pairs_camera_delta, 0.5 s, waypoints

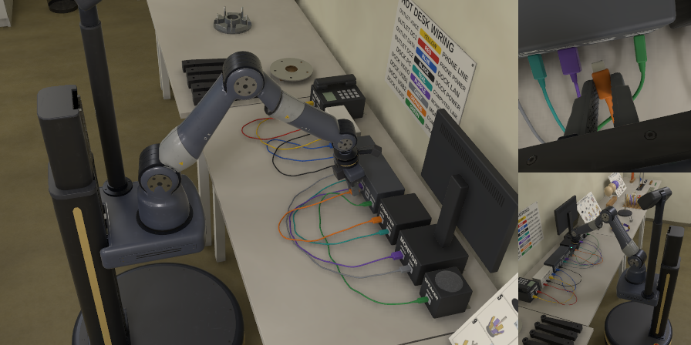R 279 49 1833, 23 67 70, 36 61 -71, 16. Base. Camera 1280, 2 -76 -65

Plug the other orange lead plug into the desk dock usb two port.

position x=+11 y=+16 z=+13 rotation rx=+0.0 ry=+4.3 rz=+3.2 grip=-16
